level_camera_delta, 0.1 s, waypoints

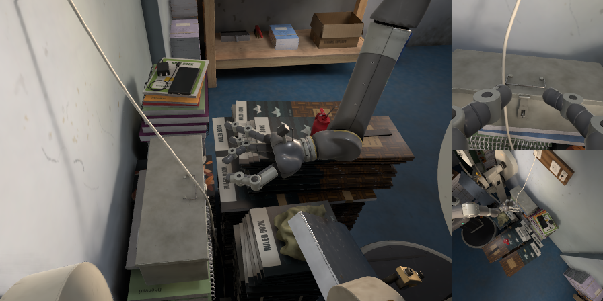R 16 570 530, -97 24 -10, -12 -4 99, 36, tips 0 -31 176, 30 125 156, 0 28 178, -30 125 156. Camera 1421, 0 69 72, 100 0 0

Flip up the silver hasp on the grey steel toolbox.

R498515502495501503501t500500500i500501500m500501500r500501500
